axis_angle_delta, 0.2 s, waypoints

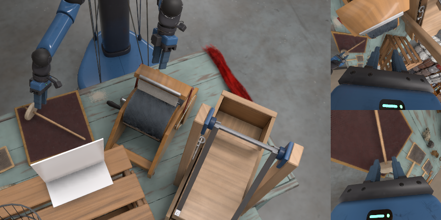R 432 -470 767, 42 -27 -87, 68 -54 50, 34. L 569 7 1093, 42 -28 -86, 89 27 35, 36. Camera 1345 -327 2336, -41 21 -89, 31 95 8

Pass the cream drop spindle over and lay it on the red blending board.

right position: -1.5 0.9 5.2; rotation: 0.40 0.76 -0.51 0.1
left position: 0.0 0.0 0.0
